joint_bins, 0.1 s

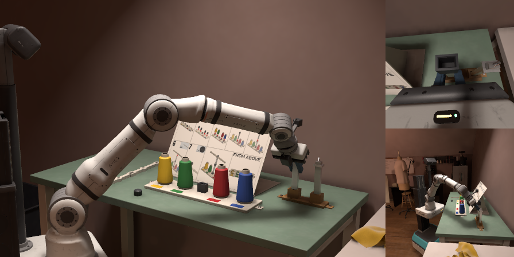R joints 16 39 66 37 52 -65, 806 -100 111, 55 34 -76, 53 -85 0, 19. Torso joints 297. Base. Camera -238 -1540 655, 41 89 -23, 91 -42 1

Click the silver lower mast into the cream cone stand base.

128 126 125 126 131 131 0 128 128 128 128
